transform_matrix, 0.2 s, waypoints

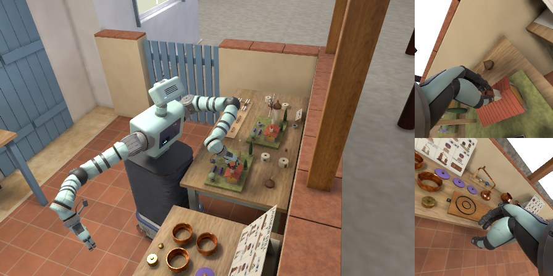R 280 -709 166, 3 6 -100, 96 -27 1, 27, tips 13 19 104, 20 59 105, 5 59 105. L 525 43 129, -5 14 -99, -87 -50 -3, 9, tips 13 -28 104, 20 -49 105, 5 -49 105. Base. Camera 1118 -981 1231, -47 64 -60, 82 57 -4
right matrix: 0.271 0.962 0.031 0.280 0.960 -0.272 0.058 -0.709 0.065 0.014 -0.998 0.166; gripper: 0.027; thumb: 0.013 0.019 0.104; index: 0.020 0.059 0.105; middle: 0.005 0.059 0.105
left matrix: 0.494 -0.868 -0.050 0.525 -0.857 -0.496 0.140 0.043 -0.147 -0.026 -0.989 0.129; gripper: 0.009; thumb: 0.013 -0.028 0.104; index: 0.020 -0.049 0.105; middle: 0.005 -0.049 0.105
base: 0.000 0.000 0.000

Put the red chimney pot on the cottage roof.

right matrix: 0.271 0.962 0.031 0.280 0.960 -0.272 0.058 -0.709 0.064 0.014 -0.998 0.166
left matrix: 0.494 -0.868 -0.051 0.525 -0.857 -0.496 0.140 0.043 -0.147 -0.026 -0.989 0.128; gripper: 0.013; thumb: 0.012 -0.026 0.104; index: 0.020 -0.052 0.105; middle: 0.005 -0.053 0.105
